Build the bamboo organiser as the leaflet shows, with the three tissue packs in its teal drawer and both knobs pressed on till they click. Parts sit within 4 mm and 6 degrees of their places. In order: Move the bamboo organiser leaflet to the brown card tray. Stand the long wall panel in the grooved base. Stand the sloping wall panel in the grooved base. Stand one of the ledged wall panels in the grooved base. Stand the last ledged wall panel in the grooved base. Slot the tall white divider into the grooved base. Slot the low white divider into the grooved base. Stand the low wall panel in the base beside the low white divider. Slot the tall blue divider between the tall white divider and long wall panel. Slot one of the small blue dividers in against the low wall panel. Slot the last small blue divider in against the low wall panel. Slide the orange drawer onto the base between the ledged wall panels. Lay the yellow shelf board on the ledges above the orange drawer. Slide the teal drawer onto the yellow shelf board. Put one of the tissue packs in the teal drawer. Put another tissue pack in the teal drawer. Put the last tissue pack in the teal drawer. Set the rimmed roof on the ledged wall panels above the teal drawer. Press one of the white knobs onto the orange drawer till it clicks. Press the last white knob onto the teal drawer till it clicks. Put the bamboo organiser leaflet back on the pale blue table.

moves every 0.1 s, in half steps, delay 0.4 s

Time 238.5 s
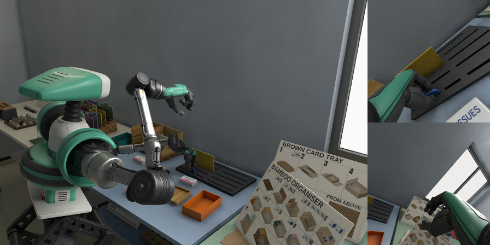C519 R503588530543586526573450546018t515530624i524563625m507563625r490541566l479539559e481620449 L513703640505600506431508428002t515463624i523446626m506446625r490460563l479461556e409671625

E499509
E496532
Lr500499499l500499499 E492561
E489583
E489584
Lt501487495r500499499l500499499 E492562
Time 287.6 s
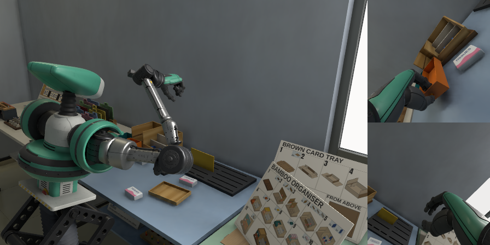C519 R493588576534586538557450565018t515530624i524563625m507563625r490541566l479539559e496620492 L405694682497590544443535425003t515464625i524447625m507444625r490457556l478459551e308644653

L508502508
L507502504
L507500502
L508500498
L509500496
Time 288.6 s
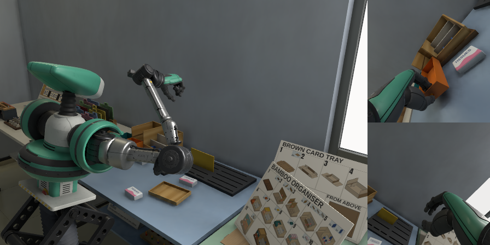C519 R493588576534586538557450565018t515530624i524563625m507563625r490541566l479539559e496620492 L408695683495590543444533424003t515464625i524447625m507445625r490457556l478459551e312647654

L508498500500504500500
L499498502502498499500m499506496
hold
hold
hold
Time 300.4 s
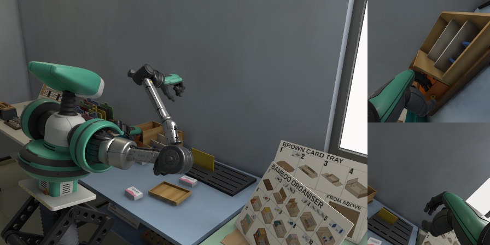C519 R493588576534586538557450565018t515530624i524563625m507563625r490541566l479539559e496620492 L433697716502589545428533439026t515474624i524433625m506433625r490459563l478461557e331653659

L500484500
L500470500
L500464500e496482509
L500466500
L498478501
L499486498
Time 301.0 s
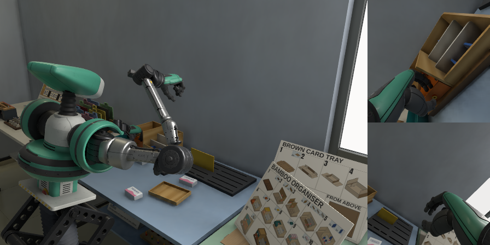C519 R493588576534586538557450565018t515530624i524563625m507563625r490541566l479539559e496620492 L433695716502589545428533439026t515474624i524433625m506433625r490460566l479461560e331653659

L500494500
hold
hold
hold
L500486500t500496500i500504500m500504500
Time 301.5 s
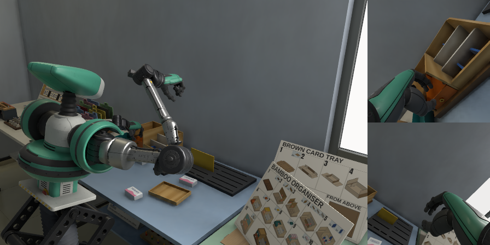C519 R493588576534586538557450565018t515530624i524563625m507563625r490541566l479539559e496620493 L433689716502589545428533439026t515474624i524433625m506433625r490460566l479461560e330650661

L499468498
L500442500
L503424497498500499500t500497499i500502499m500502499
L518418491493502496500t499500500i500501500m501500500
L534426481485502491500t500498500i500502500m500501500
L558448468475502484500t500493498i499504499m500504499r500499498l500499498
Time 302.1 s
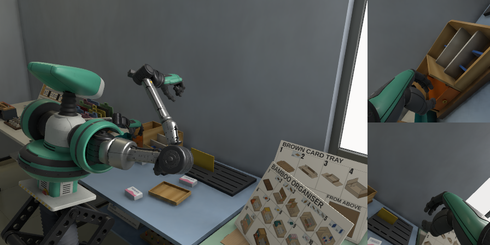C519 R493588576534586538557450565018t515530624i524563625m507563625r490541566l479539559e496620493 L433685716502589545428533439020t516471624i524436625m506436625r490460566l479461560e330649661

L576472457467504476500t500500501i500499500m500499500r500500501l500499500e549500506
L592494449459504471500m500498501r500500501l500500501e556510502
L599504445456504468500
L602512442454504469500
L603512444456506468500
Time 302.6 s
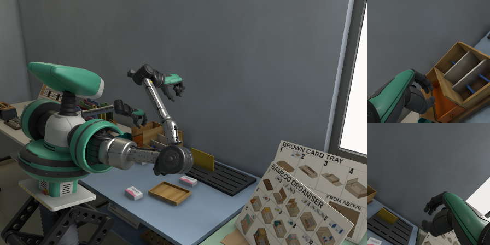C519 R493588576534586538557450565018t515530624i524563625m507563625r490541566l479539559e496620493 L441669711511594534430531435011t515466623i523440625m506439624r490460565l479461558e335645663

L603512444456506466500
L602514442456504466500
L602512442454504467500e568526476
L604514441454504467500e569522471
L605514443456504466500
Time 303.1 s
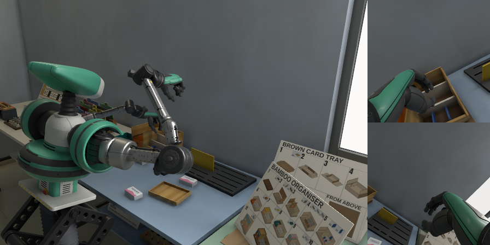C519 R493588576534586537557450565018t515530624i524563625m507563625r490541566l479539559e496620492 L468670695537593496434523428018t515469625i523437625m506436626r490460566l478461560e351650662

L604518441456504468500
L599518445459504470500
L592520449461504471500
L572522460469502475500
L552524472478500481500
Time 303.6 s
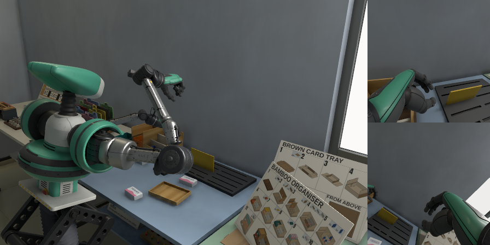C519 R493588576534586537557450565018t515530624i524563625m507563625r490541566l479539559e496620492 L495673679559570460436511424018t515469625i523437625m506436626r490460566l478461560e369657655

L529522486489498489500
L513516494495498495500
L504508499
L500502500500500500500
hold
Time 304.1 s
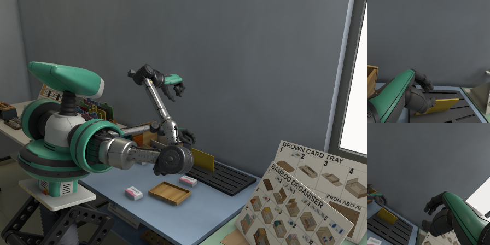C519 R494588576534586537557450565018t515530624i524563625m507563625r490541566l479539559e496620492 L514678668569543442435503424018t515469625i523437625m506436626r490460566l478461560e387659643

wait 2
L500512500
L499526498502500499500
L499544496502498501500
L499548496
L499540498
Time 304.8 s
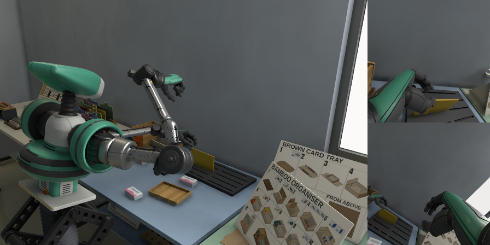C519 R493588576534586538557450565018t515530624i524563625m507563625r490541566l479539559e496620492 L515680667570542442435503424018t515469625i523437625m506436626r490460566l478461560e389660640

L499524498
L500510500
hold
hold
L500500500
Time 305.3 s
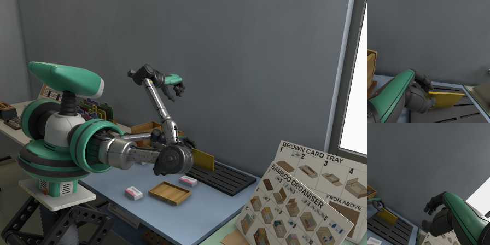C519 R493588576534586537557450565018t515530624i524563625m507563625r490541566l479539559e496620492 L515689667570543443436503423018t515469625i523437625m506436626r490460566l478461560e391661637

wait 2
Lt500494500i500504500m500506500
hold
Lt500494500i500505500m500506500
Lt500494500i500505500m500506500
Lt500495500i500505500m500506500
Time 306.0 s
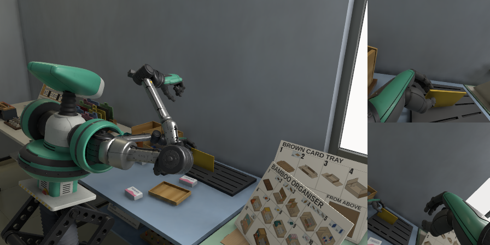C519 R493588576534586538557450565018t515530624i524563625m507563625r490541566l479539559e496620492 L515691667570543443436503423018t515469625i523437625m506437626r490460566l478461560e392661637

Lt500494499i500505500m500504499
Lt500499499i500505500m500500499
Lt501488496i499504498m499506497r500500499l500500499
Lt502478492i498508496m499511495r500500497l501500497
Lt503470487i497511494m499514493
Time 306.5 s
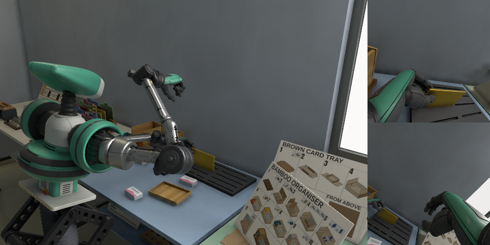C519 R493588576534586538557450565018t515530624i524563625m507563625r490541566l479539559e496620492 L515691667570543443436503423003t515462625i524444626m507445627r490460566l478461560e392661637

Lt503472488r500500497l501499497
Li497512495r500500497l501500497
L500496500t503474488r500500497l500500498
L500492500r500500497l500500498
L500486500
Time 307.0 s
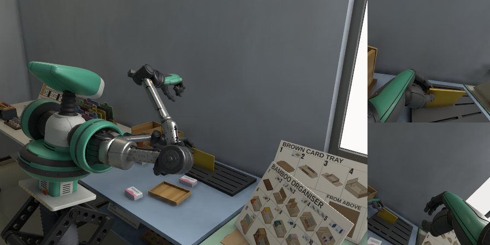C519 R493588576534586538557450565018t515530624i524563625m507563625r490541566l479539559e496620492 L515691667570543443436503423000t515460625i524445625m508446626r490460563l479461557e392661637

L498482501r500499497l500499498
L498472501
L498464499
L499458498t502474488r500499498l500499498
L500456500
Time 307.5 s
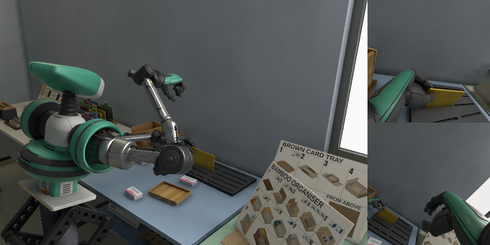C519 R494588576534586538557450565018t515530624i524563625m507563625r490541566l479539559e496620492 L515689667570543443436503423000t516460625i523445625m508446626r490460559l479460554e391661637

L500458500e491488519
L499462498r499498499
L498470501
L499478498
L500486500
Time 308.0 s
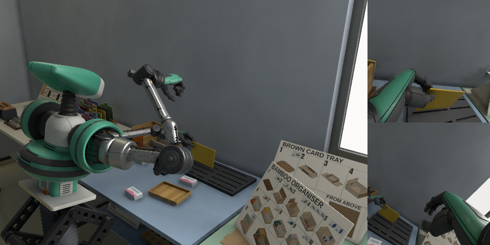C519 R493588576534586538557450565018t515530624i524563625m507563625r490541566l479539559e496620492 L515680667570543443436503423000t516460625i523445625m508446626r490459556l478459551e389661640

hold
hold
hold
B499502499
B497508494
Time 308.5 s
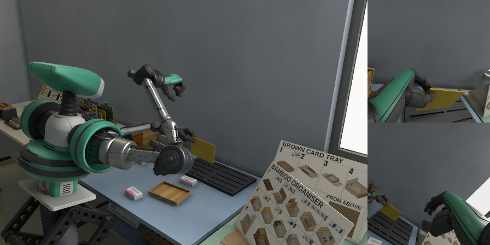C519 R493588576534586538557450565018t515530624i524563625m507563625r490541566l479539559e496620492 L515674667570543443436503423000t516460625i523445625m508446626r490457556l478459551e387659643

B493518487
Li498512495m497515492 B489528480
B485536474
B483543469
Lm499513493 B481549464
B480554461
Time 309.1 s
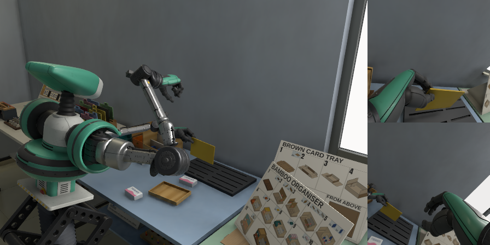C519 R491589575534587537559450564018t515530624i524563625m507563625r490541566l479539559e492620492 L514675665569543442434503425000t516460625i523445625m508446626r490457556l478459551e386659644

B479556460
B479556460
B480554461
B481550463
B483545468
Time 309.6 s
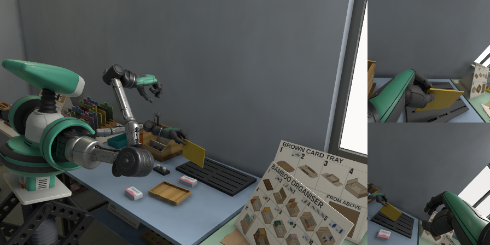C519 R469588571538586533566450556018t515530624i524563625m507563625r490541566l479539559e463620488 L503674658561543434426503433000t515460625i523445625m506446626r490457556l478459551e375659651

B486538473
B489529479
B492519485
B496510493
hold
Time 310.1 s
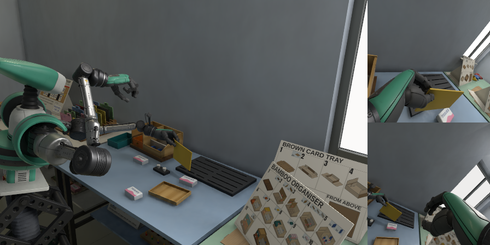C519 R446588570542586527572449548018t515530624i524563625m507563625r490541566l479539559e429620488 L491674652553543427418504443000t515460625i523445625m506446626r490457556l478459551e363659661

hold
hold
hold
Lt501474488
hold
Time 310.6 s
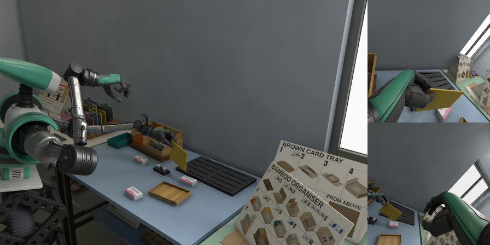C519 R440588570543586526574450545018t515530624i524563625m507563625r490541566l479539559e417620489 L488674650550543425416504446000t515460625i523445625m506446626r490457556l478459551e359659665

hold
L494500502498498501500
L487500506496494500500
L478500509491490501500
L469502510487486501500
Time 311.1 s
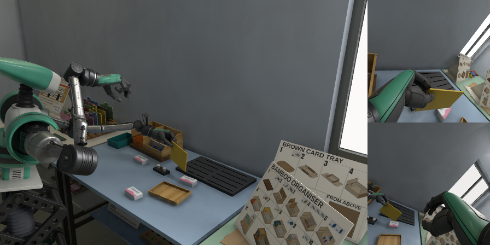C519 R440588570543586526574450545018t515530624i524563625m507563625r490541566l479539559e417620489 L488674650550543425416504446000t515460625i523445625m506446626r490457556l478459551e359659665

L456502513482480505500
L449504516479476504500
L442502520476472503500
L436502522472470504500
L432500524472468504500
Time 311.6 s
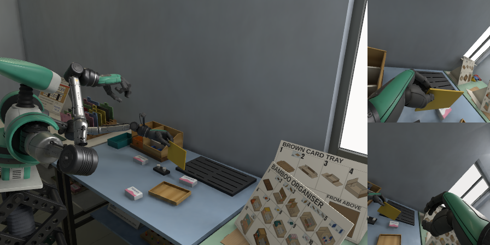C519 R440588570543586526574450545018t515530624i524563625m507563625r490541566l479539559e417620489 L484674652555540426420500441000t515460625i523445625m506446626r490457556l478459551e354663669

L432500524472468504500
L433502526472468504500
L434502523470468505500
L434502523471468506500
L434502523473468505500e452534454
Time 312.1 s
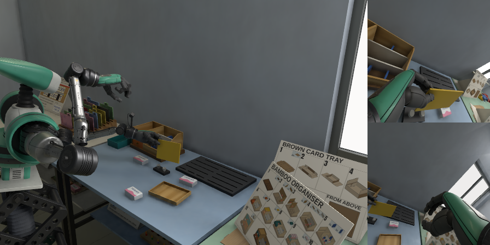C519 R440588570543586526574450545018t515530624i524563625m507563625r490541566l479539559e417620489 L468674658572526436439481423000t515460625i523445625m506446626r490457556l478459551e337677669

L435502524473468505500e451524472
L434502523472466504500e453520475
L435502524472466504500e456518476
L436504522472468504500e458514482
L436502522470468505500e464512480
